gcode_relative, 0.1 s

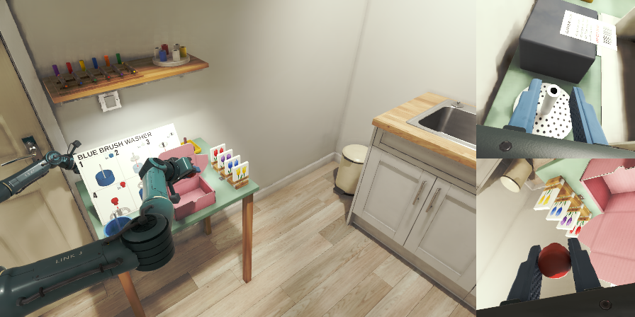R 680 -104 278, 80 13 -59, -53 63 -57, 28. L 623 452 86, 80 -20 -56, -24 -97 1, 32. Base. Camera 154 -716 900, 64 50 -58, 61 -79 -1

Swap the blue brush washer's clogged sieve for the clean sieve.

T1 G91 G1 X0.0 Y0.0 Z0.0 A0.0 B0.0 C0.0 S18.4
T2 G91 G1 X3.2 Y-0.7 Z-6.1
